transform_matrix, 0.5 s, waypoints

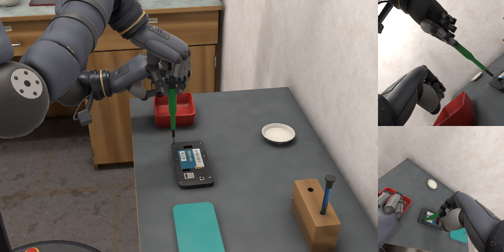R 415 -50 1024, 3 -7 -100, 100 5 3, 1, tips 16 37 124, 16 61 125, 7 45 63, -10 43 56, -22 42 51. L 409 65 961, 83 26 -49, -51 2 -86, 0, tips 21 -44 81, 17 -48 124, 6 -44 74, -10 -40 66, -23 -38 60. Base. Camera 509 -868 1489, -6 83 -56, 100 7 -1
right matrix: -0.047 0.998 0.029 0.415 0.997 0.049 -0.066 -0.050 -0.067 0.025 -0.997 1.024; gripper: 0.001; thumb: 0.016 0.037 0.124; index: 0.016 0.061 0.125; middle: 0.007 0.045 0.063; ring: -0.010 0.043 0.056; little: -0.022 0.042 0.051
left matrix: 0.210 -0.513 0.832 0.409 -0.967 0.019 0.256 0.065 -0.147 -0.858 -0.492 0.961; gripper: 0.000; thumb: 0.021 -0.044 0.081; index: 0.017 -0.048 0.124; middle: 0.006 -0.044 0.074; ring: -0.010 -0.040 0.066; little: -0.023 -0.038 0.060
base: 0.000 0.000 0.000

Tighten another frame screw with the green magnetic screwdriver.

right matrix: -0.885 0.462 0.061 0.417 0.462 0.887 -0.007 -0.053 -0.057 0.022 -0.998 1.024; gripper: 0.000; thumb: 0.018 0.055 0.117; index: 0.019 0.044 0.119; ring: -0.010 0.042 0.056; little: -0.021 0.041 0.051
left matrix: 0.210 -0.513 0.832 0.409 -0.966 0.020 0.256 0.064 -0.148 -0.858 -0.492 0.961; index: 0.017 -0.048 0.125; middle: 0.006 -0.044 0.075
base: 0.001 0.000 0.001
